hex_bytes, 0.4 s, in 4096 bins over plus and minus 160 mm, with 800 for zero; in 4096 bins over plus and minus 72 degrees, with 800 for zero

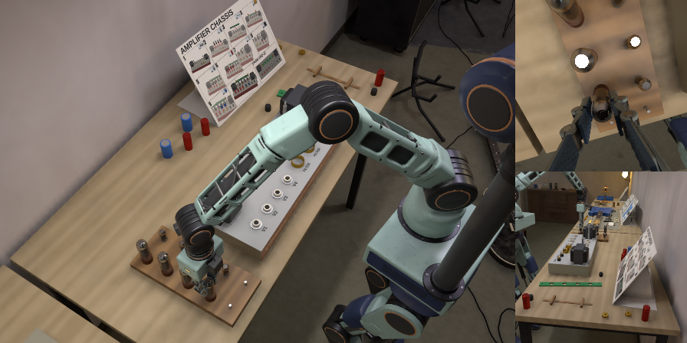R -131 1122 522, 0 100 0, 57 0 82, 28. Base. Camera 2040, 0 79 62, 100 0 0

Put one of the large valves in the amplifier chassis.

8218586377FE7FF81DDCA800800800
